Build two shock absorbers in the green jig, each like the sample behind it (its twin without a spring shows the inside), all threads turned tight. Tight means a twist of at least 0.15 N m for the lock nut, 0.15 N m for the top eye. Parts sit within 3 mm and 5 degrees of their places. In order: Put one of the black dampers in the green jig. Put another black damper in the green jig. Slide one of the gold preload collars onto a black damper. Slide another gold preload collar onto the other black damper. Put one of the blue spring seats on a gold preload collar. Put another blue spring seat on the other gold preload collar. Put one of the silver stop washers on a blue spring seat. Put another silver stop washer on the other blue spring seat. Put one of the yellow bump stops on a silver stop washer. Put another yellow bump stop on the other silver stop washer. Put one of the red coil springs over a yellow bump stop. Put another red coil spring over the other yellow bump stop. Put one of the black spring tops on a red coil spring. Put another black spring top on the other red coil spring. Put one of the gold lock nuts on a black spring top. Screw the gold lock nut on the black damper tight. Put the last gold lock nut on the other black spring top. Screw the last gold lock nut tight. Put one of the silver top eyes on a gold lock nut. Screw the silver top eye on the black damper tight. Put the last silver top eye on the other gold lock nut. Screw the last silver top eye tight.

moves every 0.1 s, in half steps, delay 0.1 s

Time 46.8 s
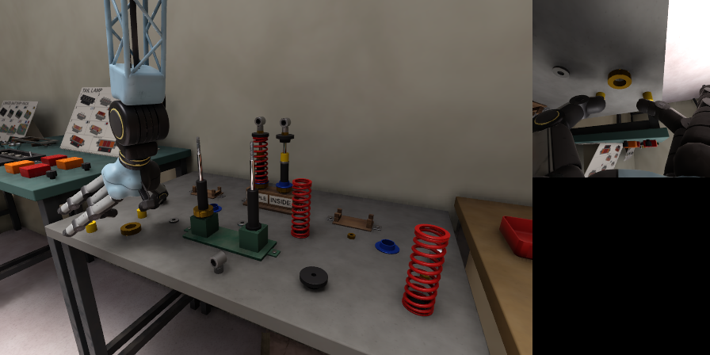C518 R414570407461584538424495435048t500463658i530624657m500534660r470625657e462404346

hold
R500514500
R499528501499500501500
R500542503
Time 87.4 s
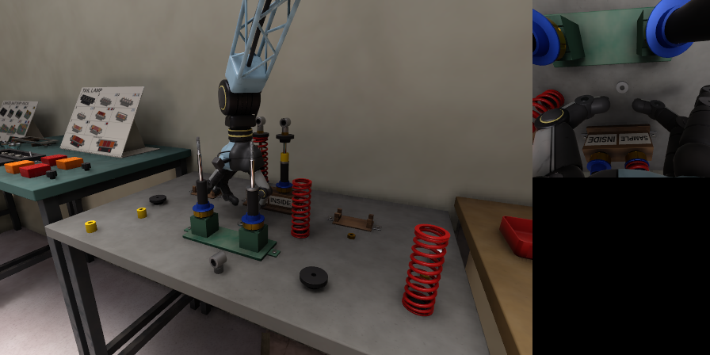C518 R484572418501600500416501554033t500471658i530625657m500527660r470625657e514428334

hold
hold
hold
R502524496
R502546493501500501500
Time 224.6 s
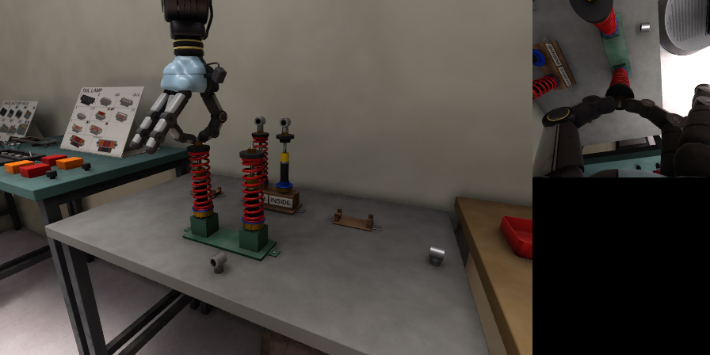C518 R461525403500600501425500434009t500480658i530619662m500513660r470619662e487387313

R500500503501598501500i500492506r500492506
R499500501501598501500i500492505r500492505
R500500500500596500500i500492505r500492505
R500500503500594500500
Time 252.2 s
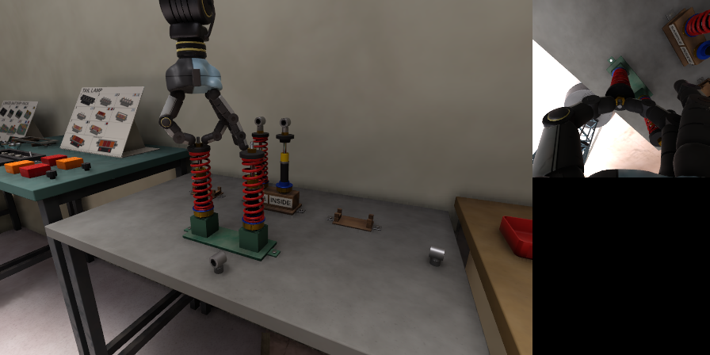C518 R462526404500600501595500533012t500480659i530595676m500515661r470595677e446378319

R500502500500442500500t500494500i500510495m500509500r500510495
R499500501500424500500t500497499i500519489m500509499r500517491
R499498501500414500500t500505499i500528482m500496499r500528481
R500498500497410500500t500508499m500494499
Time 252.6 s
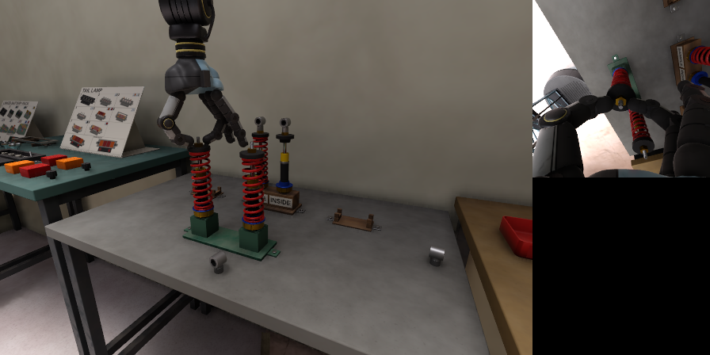C518 R462526404500600501574499567024t500475659i530604672m500522661r470603673e450379319

R500500500497410500500e540504495
R500500500500410500500t500505500m500495500
R500500500500416500500t500498500m500495500
R499500501500444500500t500501498i500501499m500495497r500500501
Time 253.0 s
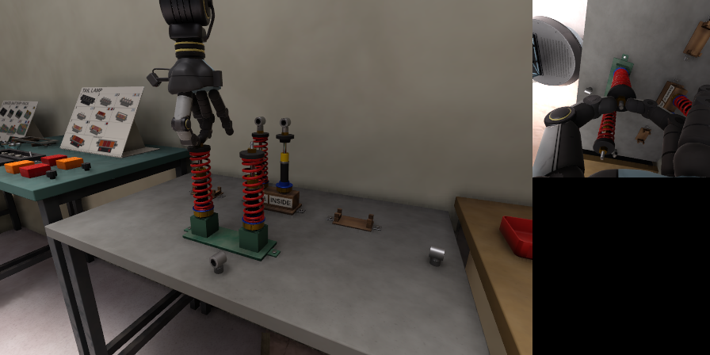C518 R462526404500600500515500599011t500482659i530623658m500517660r470624657e457379318

R500502503500476500500t500507494i500498502m500486491r500494505
R500500500500494500500t500513491i500494505m500479485r500493506
R501500501t500515491i500491507m500477485r500490508
Rt500517490i500491507m500475484r500494505
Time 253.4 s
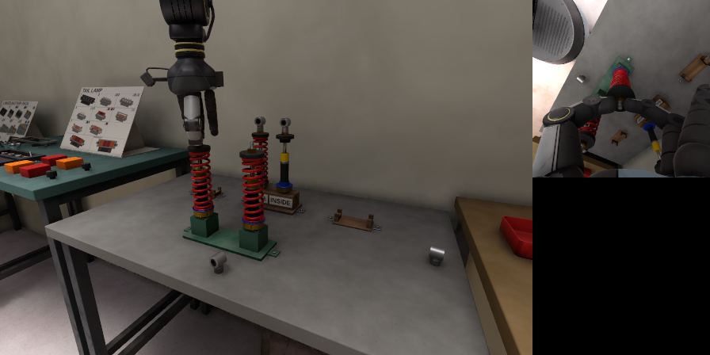C518 R462526404501600501488499599009t500481658i530620661m500514660r470617663e460380317

Ri500494504r500496503
R500500500i500497502r500498501
Rr500498501
hold
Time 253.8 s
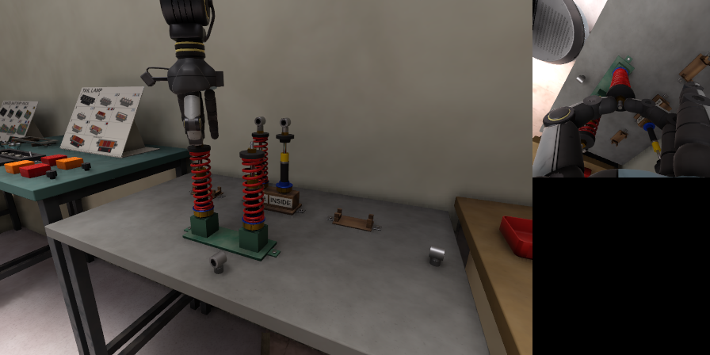C518 R462526404500600501488500599009t500482658i530607671m500514660r470610669e460380318

Rr500495503
hold
Ri500502499r500494503
hold
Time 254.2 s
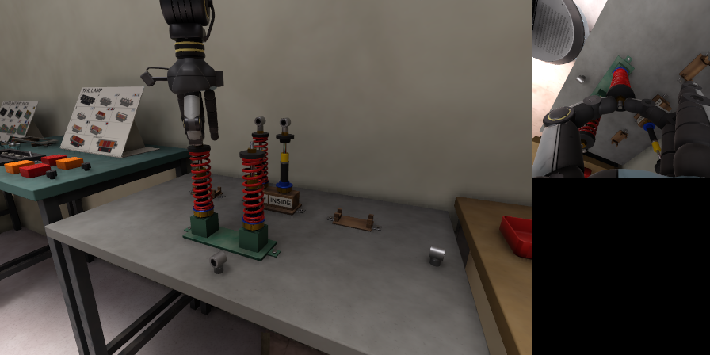C518 R462526404500600501488500599009t500482658i530606672m500514660r470605672e460380318

Rr500496502
Rr500495502
hold
Rr500496502
Rr500497501
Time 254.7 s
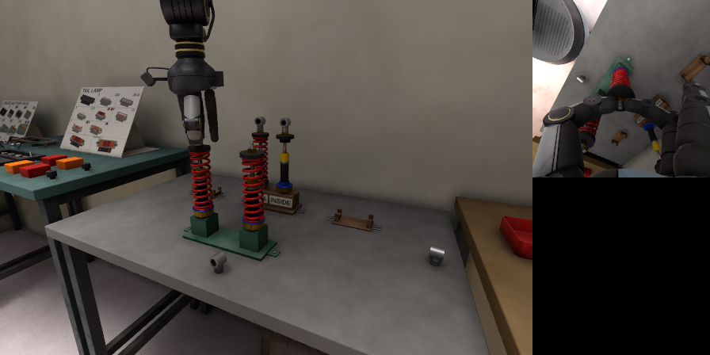C518 R462526404500600501488500599009t500482658i530608671m500514660r470597675e460380318

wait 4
R500500500500502500500
R500500500500520500500
R500500500501540501500
R503500500501550501500
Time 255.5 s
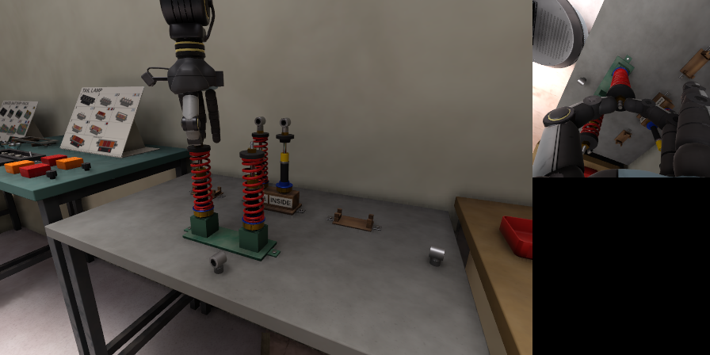C518 R462526404500600500498500600009t500481658i530608671m500514660r470595676e459380318

R503502500500548500500
R500502500500530500500
hold
hold
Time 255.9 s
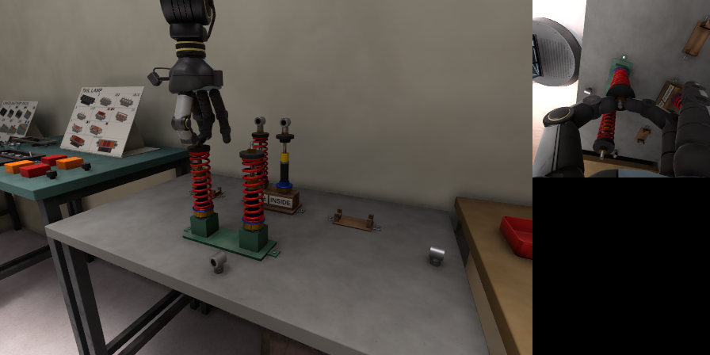C518 R462525404500600501525499597011t500481659i530608671m500515661r470595676e456379318

Rt500513492m500479487
Rt500506501i500498501m500483495r500499501
Rt500485517i500495503m500512516r500498502
Rt500452522i500489506m500553522r500497502
Rt500435515i500486506m500571515r500496501
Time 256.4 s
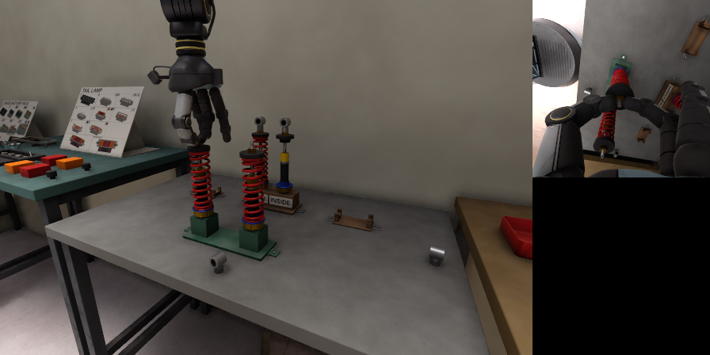C518 R462524404500600501525499597015t500478667i530604672m500516669r470594677e456379318

Rt500437508m500568506
Rt500448499i500493502m500531496
Rt500477495m500515496
Rt500490496
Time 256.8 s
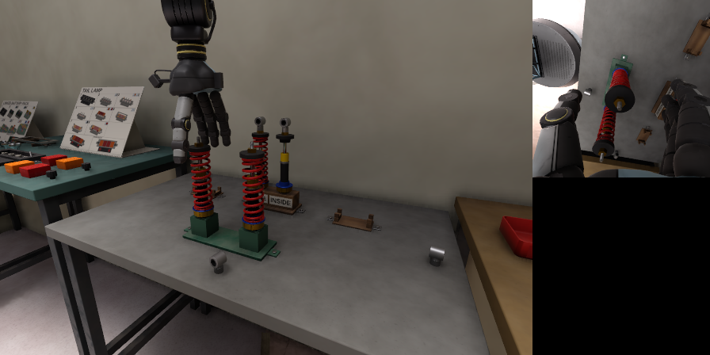C518 R462526404500600500525500597145t500415679i530591678m500584680r470590678e457380318

Rt500495498
hold
R501496499t500500499i500499499m500499499r500497500
R501488499t500504500i500495500m500495500r500494501
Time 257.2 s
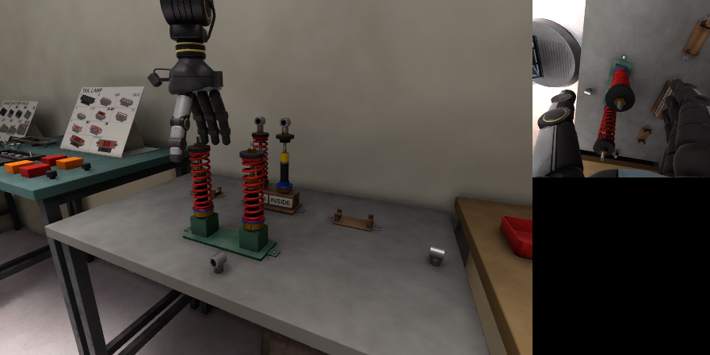C518 R462526404500600501525499597152t500408676i530590678m500590678r470590678e456379318

R500480500t500508500i500492500m500492500r500491500
R500466500500502500500t500510500i500490500m500491500r500490500
R499456499t500510500i500490500m500490500r500490500
R495450491500504500500t500509500i500490500m500490500r500490500
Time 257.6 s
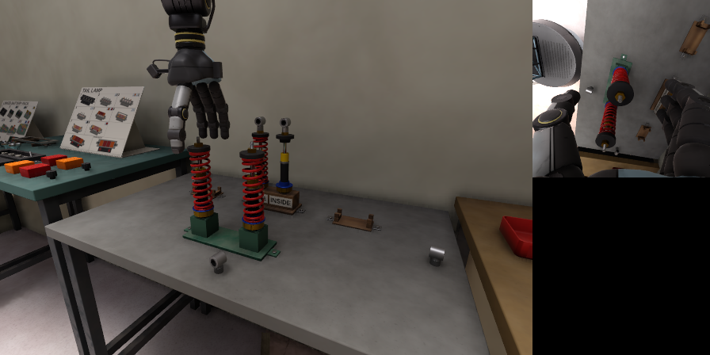C518 R462520404500600501526499597139t500418677i530580678m500580679r470579678e456378316

R489450483500506500500t500507500i500490500m500489500r500489500
R482458473500506500500t500506499i500489500m500489500r500489500
R478470460497506500500t500506499i500489500m500489500r500489500
R476484448497506500500t500507499i500489500m500489500r500489500
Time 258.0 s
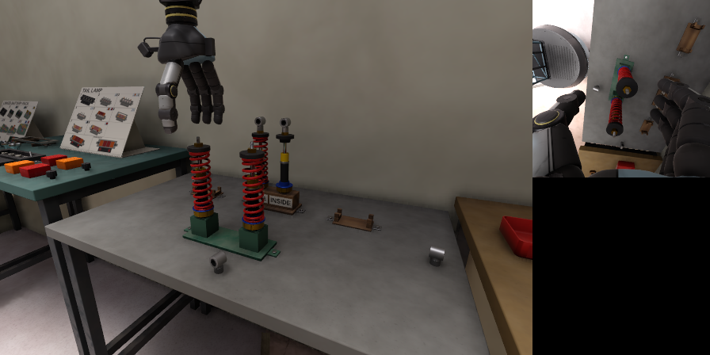C518 R459511399500600501529499596117t500426677i530567678m500567678r470566678e453373308

R473496440500508500500t500508500i500489500m500489500r500489500
R478510433500510500500t500509500i500489500m500489500r500489500
R483526430500512500500t500510500i500488500m500489500r500488500
R495542433499512501500t500510500i500488500m500489500r500488500
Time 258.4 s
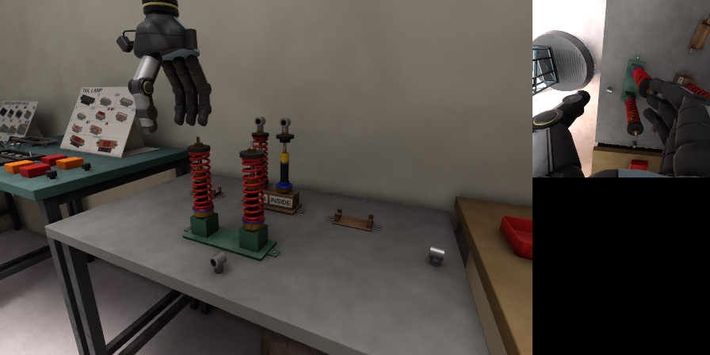C518 R454511386500600501536499593095t500435676i530554678m500554678r470553678e448368298

R502550438499512501500t500510500i500488500m500488500r500488500
R511560445499512501500t500510500i500489500m500488500r500489500
R518566452500512500500t500510500i500489500m500488500r500488500
R525570462500514500500t500510500i500488500m500488500r500489500
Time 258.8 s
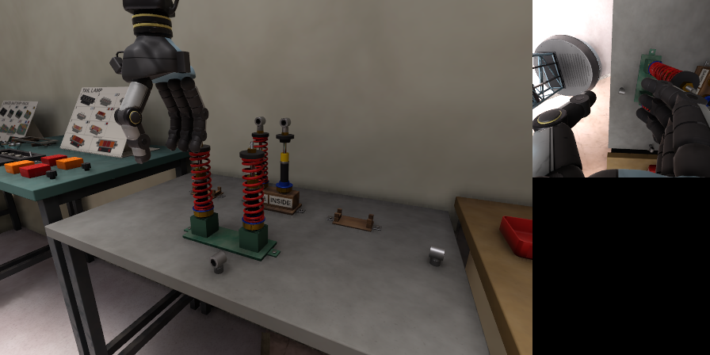C518 R455523373500600500544500590071t500446676i530540678m500540678r470539678e448367296

R530570471500514500500t500511500i500494500m500494500r500494500
R533572477500512500500t500511500i500495500m500495500r500496500
R537574481500512500500t500512500
R539574485500512500500t500512500
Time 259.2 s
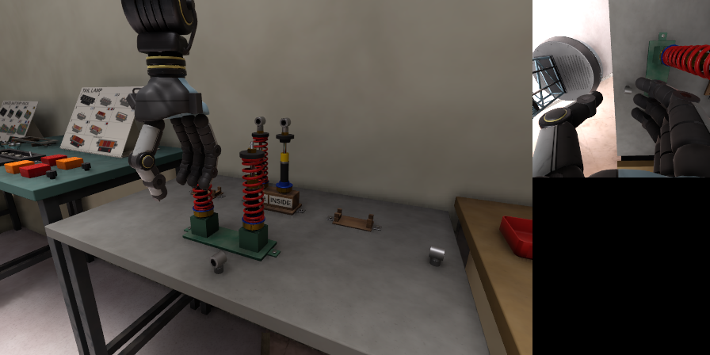C518 R462538367500600500553500585050t500457676i530531678m500531678r470530678e452371304

R538572491500512500500t500506499i500496499m500496499r500496499
R538572497500510500500t500501500i500499500m500500499r500500499
R538570500501508499500t500502500r500501500
R535562502501508499500t500506499i500499500m500499500r500499500
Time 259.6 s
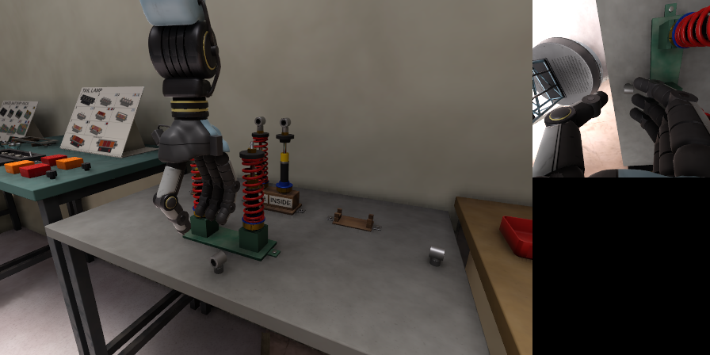C518 R470555366500600500560500580040t500465676i530529678m500528678r470528678e459379317

R528550504t500513496i500494498m500494499r500494499
R521534505501504499500t500502500i500501500m500500501r500501500
R514522503
R507510502m500504501r500504501
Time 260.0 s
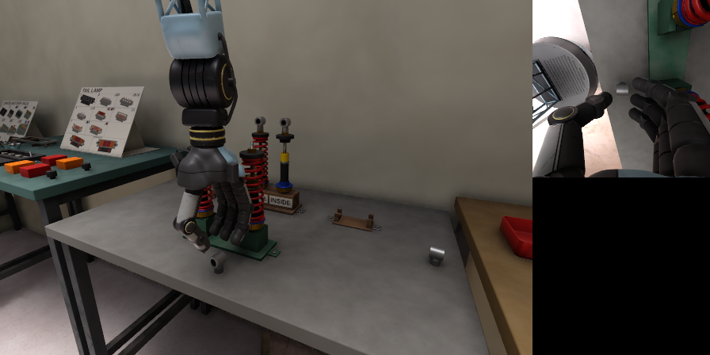C518 R476564367500600500563500577031t500472675i530527677m500527678r470527677e465387326

R501502501500500500500m500502500
hold
hold
R503522500500496500500
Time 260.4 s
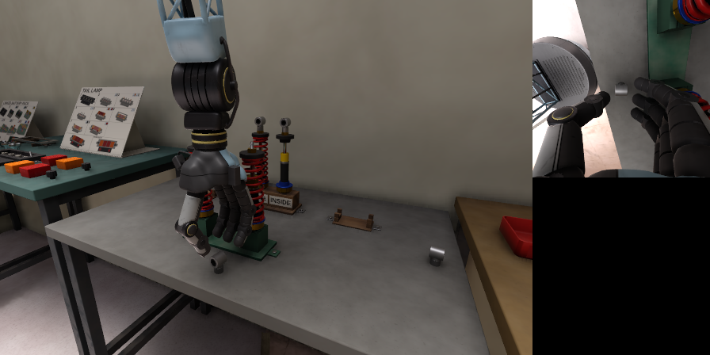C518 R476565367500600500563500577037t500469676i530529678m500529678r470530678e465388327

R503544500500492500500
R501550501
R500540500t500502500i500498500m500498500r500498500
R499522499t500505500i500495500m500495500r500495500
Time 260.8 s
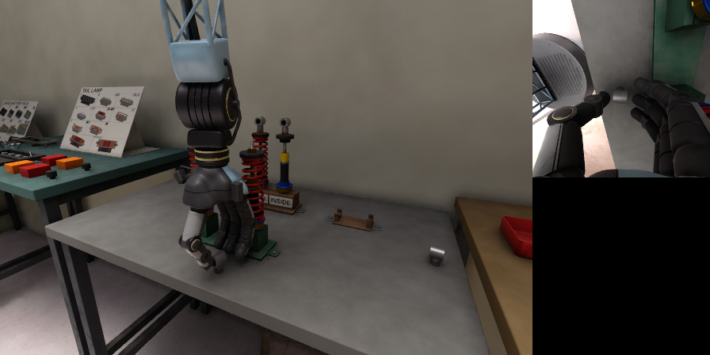C518 R477573367500600500560500580037t500469676i530529678m500529678r470530678e468393333

R499510499t500509500i500491500m500491500r500491500
R497502497t500511500i500489500m500489500r500489500
R497500494t500501500i500499500m500499500r500499500
Rt500505498i500498499m500497499r500498499
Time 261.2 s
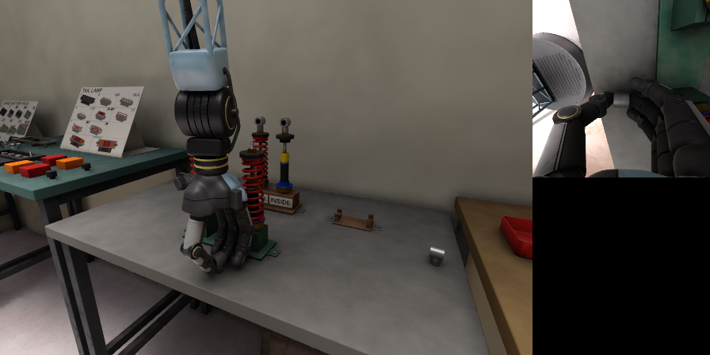C518 R476576367500600500560500580022t500477676i530520678m500522679r470520678e468396336

Rt500510496i500497498m500494497r500497498
Rt500514495i500494498m500492497r500493498
hold
Ri500496499m500489497r500496499
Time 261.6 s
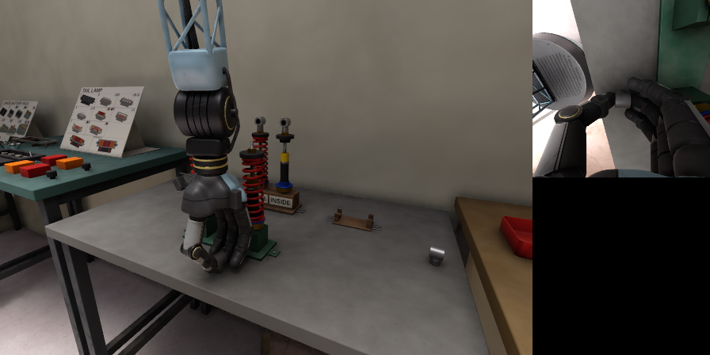C518 R476576366500600500561500580019t500481674i530517676m500524678r470517677e468395336

Ri500497499m500487496r500497499
R500496500m500486496
R499482499i500498500
R497460497500498500500
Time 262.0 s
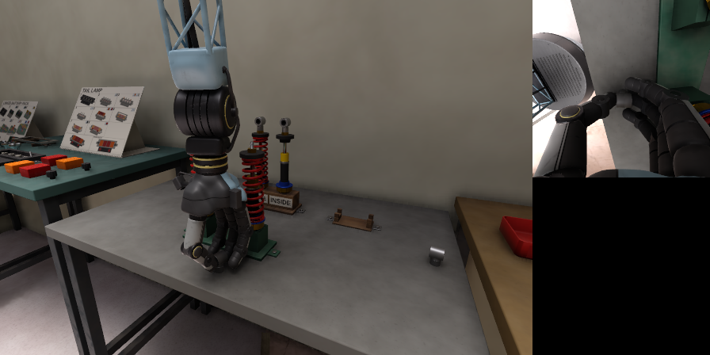C518 R476575366500600500561500580019t500482674i530514675m500524679r470514676e468395335

R494428497500496500500
R493400496500494500500
R494384497500492500500e481426399
R499378501499490501500
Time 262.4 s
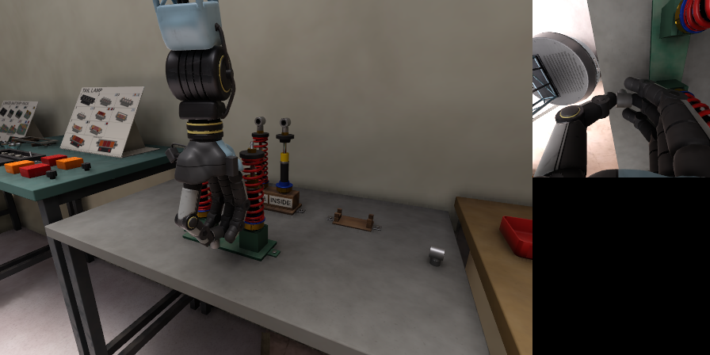C518 R475558365500600501558499582019t500482674i530513676m500524679r470513675e464385324

R505376509499488501500m500486496r500499500
R510376513499488501500
R519378523499488499500
R530384535499488499500t500509497i500499500m500485495
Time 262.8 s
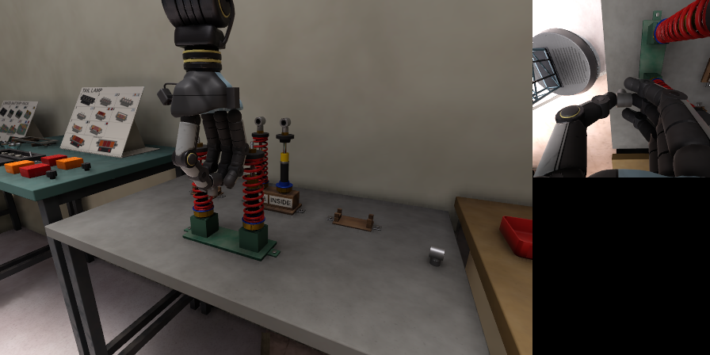C518 R476531367500600501550499586018t500482674i530513676m500524679r470513675e459371301

R545400551499490501500
R561418564499490501500
R568444571499492501500
R565470568500492500500
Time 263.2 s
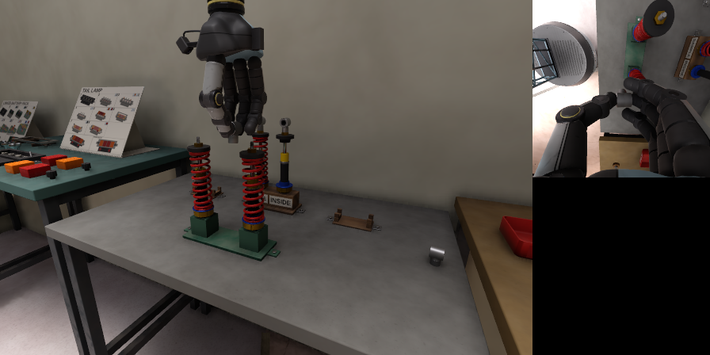C518 R486511379500600500543500590018t500482674i530512676m500524679r470513675e458368293

R550494549
R529508528500498500500
R510508510
hold
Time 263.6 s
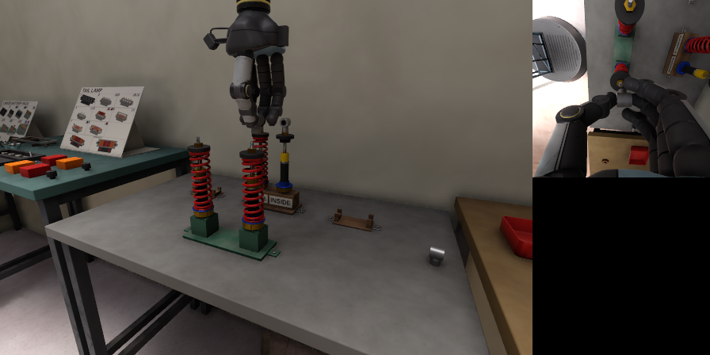C518 R495509388499600500541500591018t500482674i530512676m500524679r470513675e464372300

R500500500501500499500
hold
R497502500
R492508500
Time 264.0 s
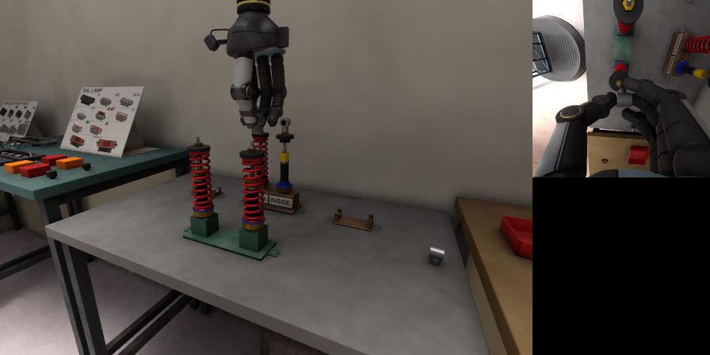C518 R495510388500600500541500591018t500482674i530512676m500524679r470513675e464372300

R486516500
R489518500t500508498m500484495r500499500
R496514498
R500512497
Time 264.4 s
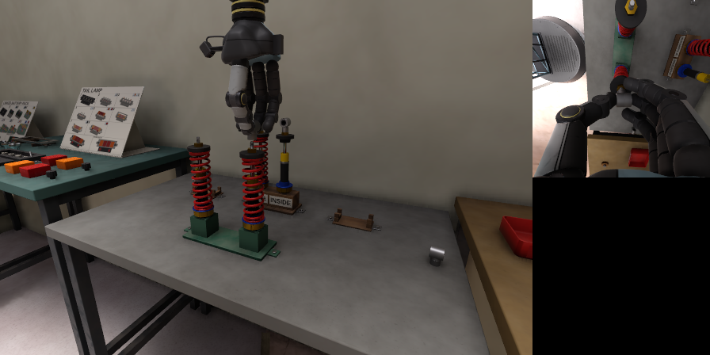C518 R493513388500600500541500591018t500482675i530512676m500523679r470512675e463372301

R500510497t500510497i500499500m500484495r500499500
R500510497
R499510496
Rt500510496i500499500m500483494r500499500
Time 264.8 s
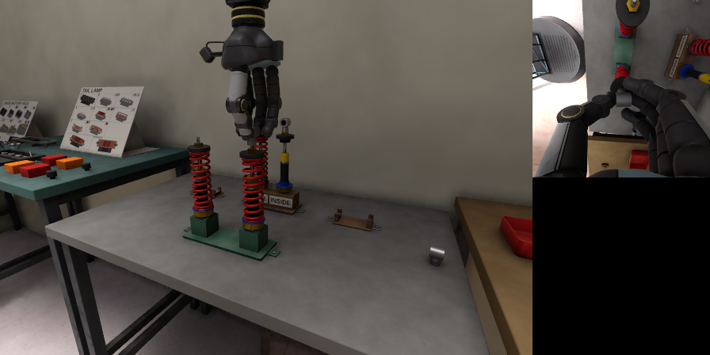C518 R493515387500600501541499591018t500481676i530511676m500523679r470511675e464373302

Rt500511496
hold
hold
R500504500500538500500
R501504501500578500500
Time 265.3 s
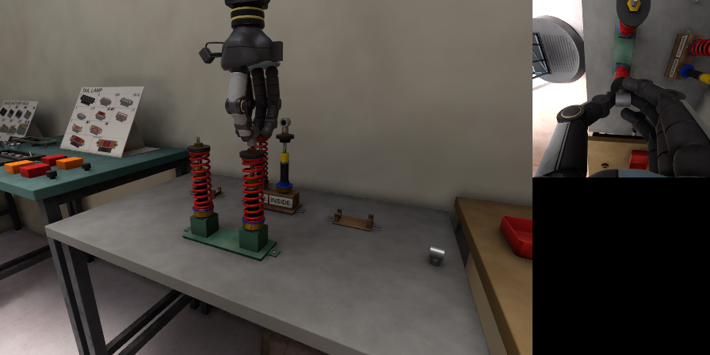C518 R493515387500600501544499590018t500481676i530511676m500523679r470511675e464373302

R499504501499592501500
R499506501499594501500
R499506501500594500500
R499504501500594500500
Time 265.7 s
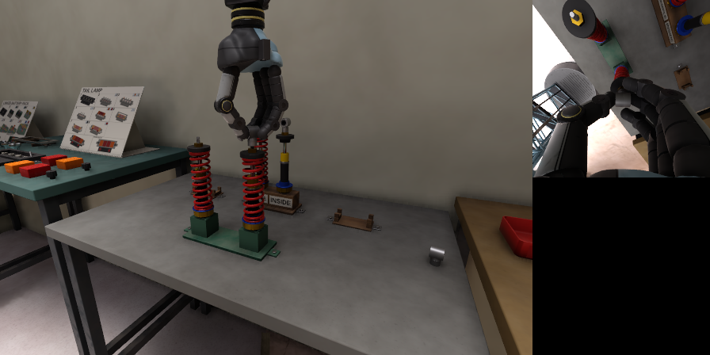C518 R492515387500600501590500543018t500481676i530511676m500522679r470511675e459373304

R501504501500594500500
R501506501500594500500
R500506500500594500500
R500504500500594500500
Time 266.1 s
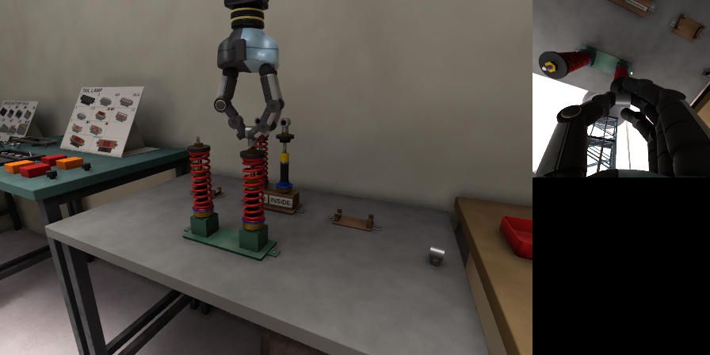C518 R492515388501600501597500475018t500481676i530511676m500522679r470510675e454373307

R501504501500594500500e486504514
R501506501500592500500
R501506501501592501500
R501504501501594501500
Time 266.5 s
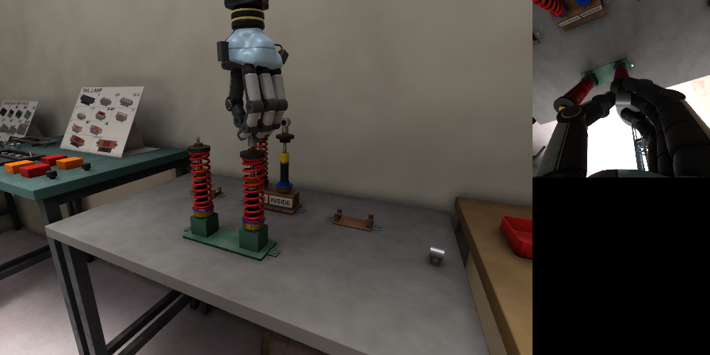C518 R493515388501600500559500419018t500481676i530511676m500522679r470510675e450373309

R503506500500594500500
R503506500500594500500
R501504499500588500500t500507497m500489497
R500504497500566500500t500502499m500497499
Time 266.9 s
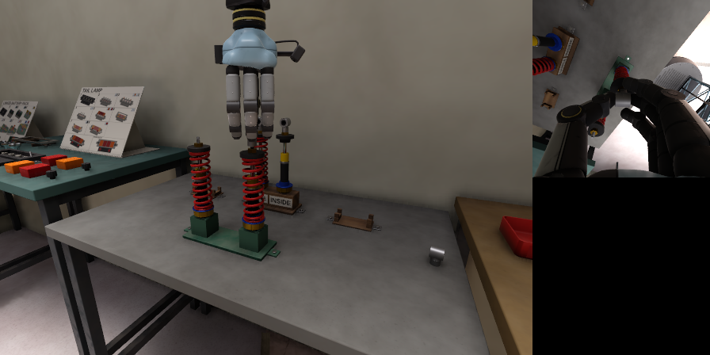C518 R493516388500600500494500400018t500481676i530511676m500522679r470510675e445374312

R500506497500548500500t500499500m500501500
R500506497500540500500i500501500r500501500
R499504496500538500500i500502500m500501500r500502500
R499502496500536500500t500499500m500501500e476504509
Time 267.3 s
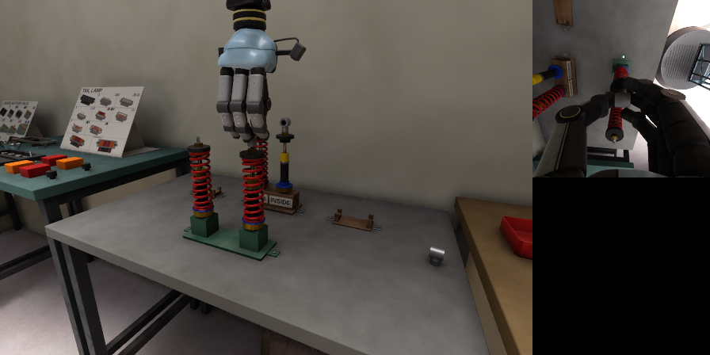C518 R493516388500600500459500409022t500479676i530511676m500524679r470511675e441375314

R499502496500522500500t500497500i500505500m500503500r500505500
R499502499t500492499i500511501m500507499r500511501
Rt500488499i500515502m500509499r500515502
Rt500486499i500515502m500508500r500515502
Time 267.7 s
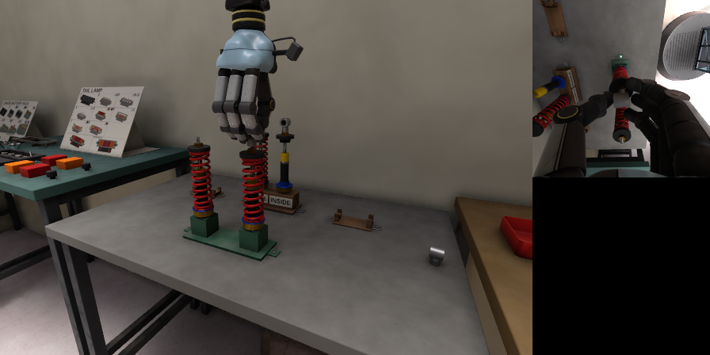C518 R493516387500600500447500415031t500474676i530518676m500529678r470518676e438375315

Rt500492500m500504500
Rt500497501m500501500
R500500500500492500500t500501501m500498500r500503501
R500500500500458500500
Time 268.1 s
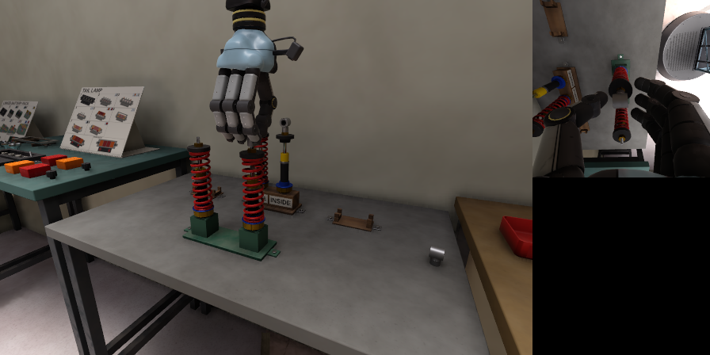C518 R493516387500600500448500415046t500465676i530530678m500534678r470530677e438375315

R501500499500426500500i500501500m500498500
R501500499500412500500t500501500
R500500500500408500500
R501500501500408500500
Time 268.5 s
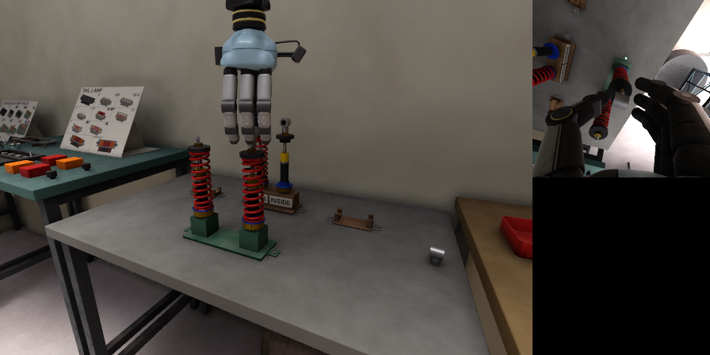C518 R493516387500600500499500400043t500466676i530531678m500532678r470532678e442374313

R503500500500410500500
R500500500500410500500
R499500501499410501500
R500498500499408501500
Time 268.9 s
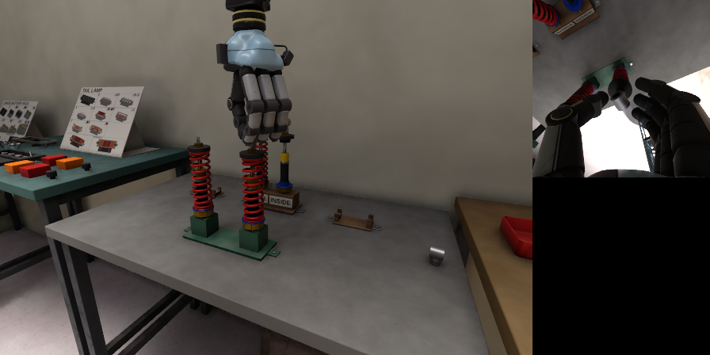C518 R493516387500600500563500422042t500466676i530531678m500532678r470532678e447374311

R503500500500408500500
R500500500500410500500
R500500500500410500500
R501500501499410501500
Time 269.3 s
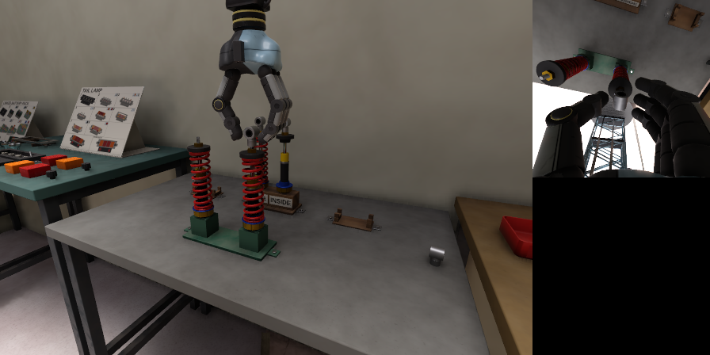C518 R493516388501600500598500480042t500466676i530531678m500532678r470532678e453373308

R500500500499410501500
R500500500500410500500
R500500500500410500500
R500498500500410500500
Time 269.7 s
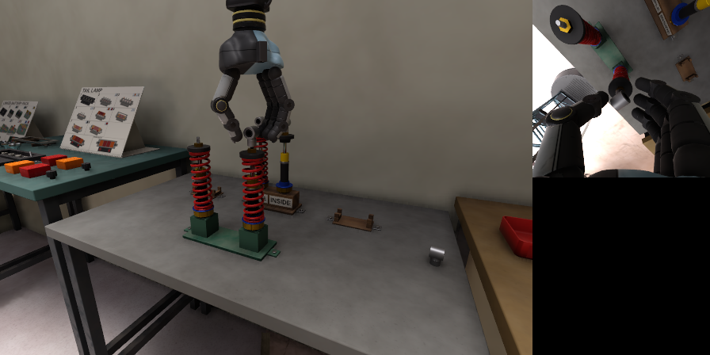C518 R493516388501600500589499546042t500466676i530531678m500532678r470532678e457373306

R501500501499408501500
R500500500499408501500
R500500500500410500500
R499500501500410500500
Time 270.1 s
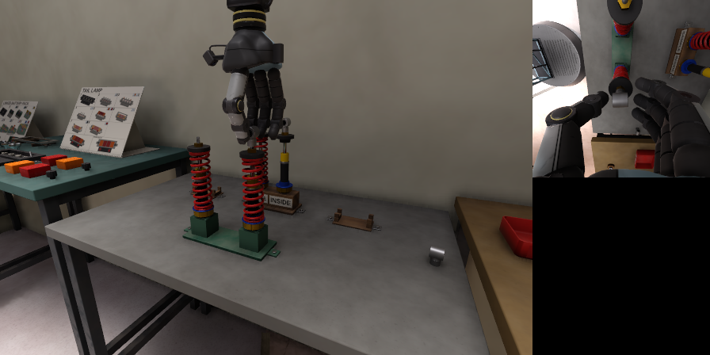C518 R493516388500600500539500592042t500466676i530531678m500532678r470532678e462373304

R497500500499410501500
R500500500499410501500
R500500500500410500500
R500500500500408500500
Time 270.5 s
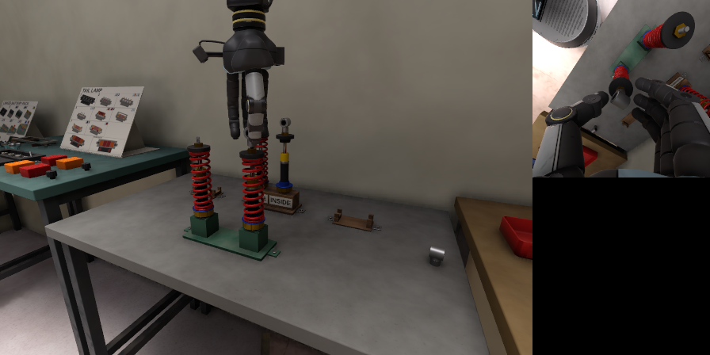C518 R493516388500600500472500596042t500466676i530531678m500532678r470532678e467374302

R500500500500408500500
R500500500500410500500
R499498499500410500500
R499500499500410500500
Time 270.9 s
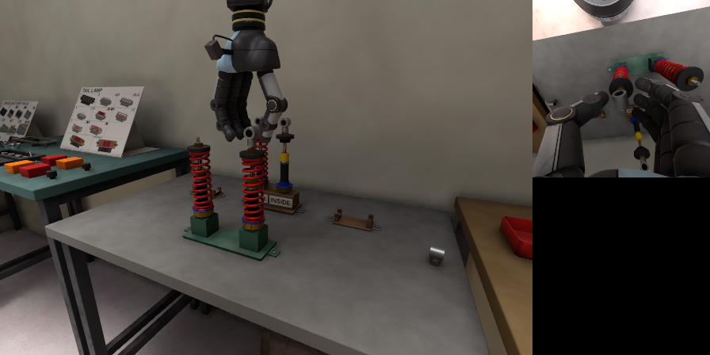C518 R493516388500600500418500557042t500466676i530531678m500532678r470532678e473374300

R500500500500410500500e537508487
R500500500499408501500
R501500499499406501500
R501500499500406500500
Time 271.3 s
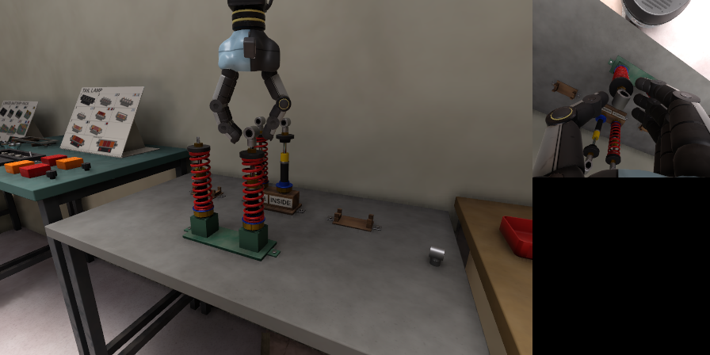C518 R493516388500600500400500491042t500466676i530531678m500532678r470532678e480376298

R500500500500406500500
R500500500500406500500t500503500i500499500m500498500r500497500
R501500501500406500500t500506500i500495500m500494500r500494500
R501500501500408500500t500509500i500492500m500491500r500491500
